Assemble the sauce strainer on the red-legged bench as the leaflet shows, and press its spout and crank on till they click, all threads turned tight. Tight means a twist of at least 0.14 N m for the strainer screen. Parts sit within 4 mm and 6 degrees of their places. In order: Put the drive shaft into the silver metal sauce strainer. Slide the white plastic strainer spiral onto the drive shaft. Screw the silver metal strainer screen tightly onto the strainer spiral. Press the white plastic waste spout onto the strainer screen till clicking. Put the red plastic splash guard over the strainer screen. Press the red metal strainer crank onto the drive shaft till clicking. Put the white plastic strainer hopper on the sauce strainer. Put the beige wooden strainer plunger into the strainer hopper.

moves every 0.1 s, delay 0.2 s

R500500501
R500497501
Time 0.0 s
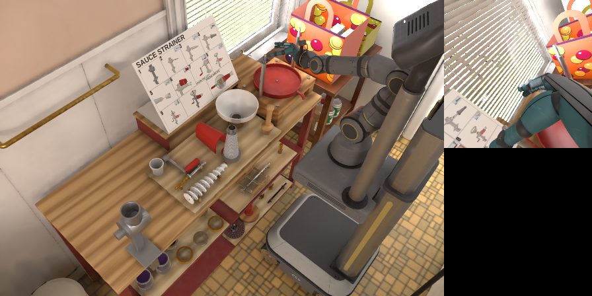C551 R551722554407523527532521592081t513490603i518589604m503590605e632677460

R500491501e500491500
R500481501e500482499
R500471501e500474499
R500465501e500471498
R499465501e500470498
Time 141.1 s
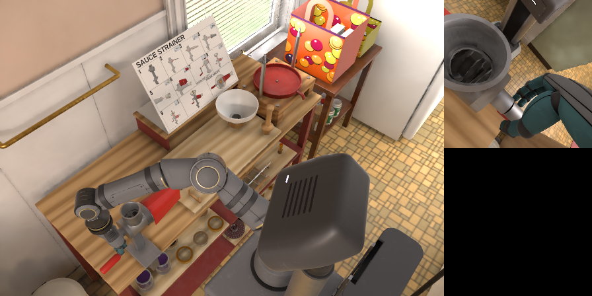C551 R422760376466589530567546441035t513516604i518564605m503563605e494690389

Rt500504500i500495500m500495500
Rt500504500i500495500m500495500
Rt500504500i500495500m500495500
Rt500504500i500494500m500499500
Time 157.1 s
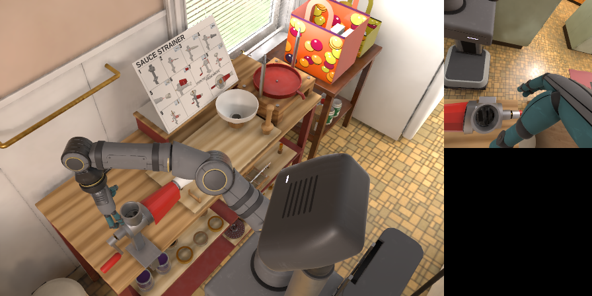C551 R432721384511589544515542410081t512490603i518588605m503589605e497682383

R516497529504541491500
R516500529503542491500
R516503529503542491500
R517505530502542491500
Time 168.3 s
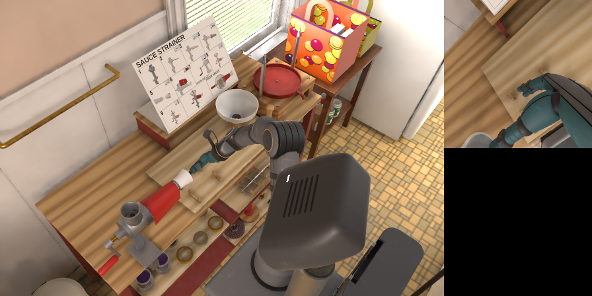C551 R476770447424541449498576564081t513490603i518588605m503589605e539676404

R531448482501498500500t500513500m500488500
R535437475501497500500t500511500m500488500
R536432471500497500500t500510500i500494499m500488500
R537430470500497500500t500506500m500495500
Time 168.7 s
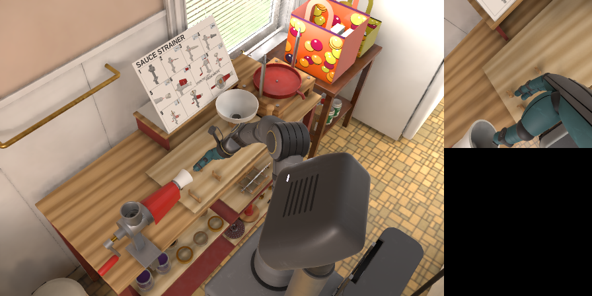C551 R481762445424541449498576565063t513502605i518575606m503579605e541671397

R536431469500495500500t500505500i500494500m500495500
R531435470501488501500t500502500i500498500m500499500
R524442472503478501500t500510499i500494500m500496500
R514453477505469501500t500502500i500498500m500499500
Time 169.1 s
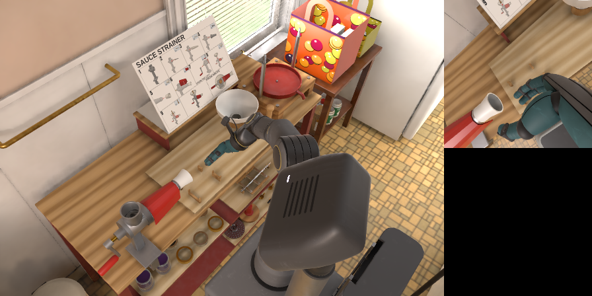C551 R492742436426542448496575566046t513511605i518570605m503569605e542661378

R505465482506463500500t501511498i500491499m500495499
R498475485507459500500t500496500i500501500m501500500
R493482487507457500500m500501500
R490486488507457501500
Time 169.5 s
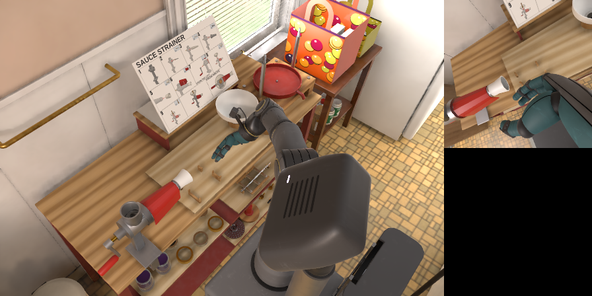C551 R498727428440544433480572566037t513517604i518565605m503566605e541659369

R488488489507457501500m500501500
R488490489508458501500
R487491489508457501500
R486492488508458501500
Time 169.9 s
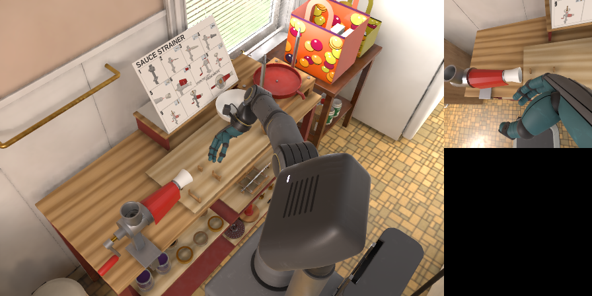C551 R497722424473550418453567557042t513513604i518567605m503567605e541660374

R486493488508458501500
R486493487508458501500
R486493486508457501500
R485493485508457501500
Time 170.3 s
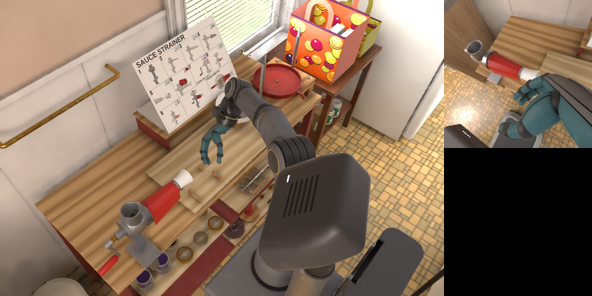C551 R495720420509557418431563537042t513512604i518567605m504567605e539662379

R485492485508458501500e492503508
R484492483507458501500
R484491482507458501500
R483491480507458502500
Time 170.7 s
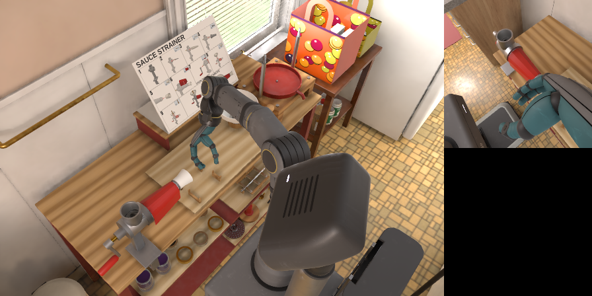C551 R492718416541564435421560509042t513512604i518567605m504567605e536663382

R482490478507457502500
R481489475506457503500
R479487472504457504500
R474486466502458505500
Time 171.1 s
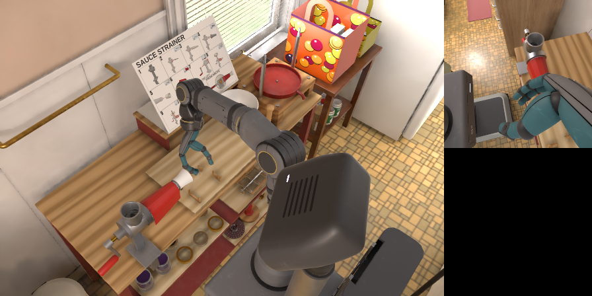C551 R487716412562569462422559479042t513512604i518567605m504567605e533663382

R468485461500458506500
R463491458498458507500
R460498460497457507500
R459510464496457507500
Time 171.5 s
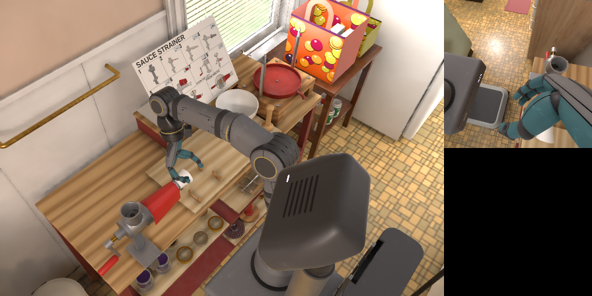C551 R481712403569572494435557450042t513512604i518567605m504567605e530663380

R458519468496457507500
R458528472496458507500
R458532474496458508500
R458534475496458508500
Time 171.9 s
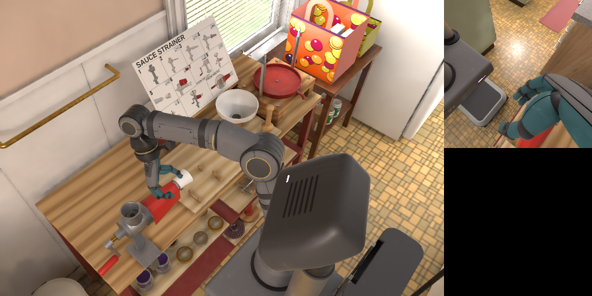C551 R468713393560577521460552424042t513512604i518567605m504567605e523666383

R458535476496458508500
R458536476496458508500
R458536477496458508500
R458536477496458508500
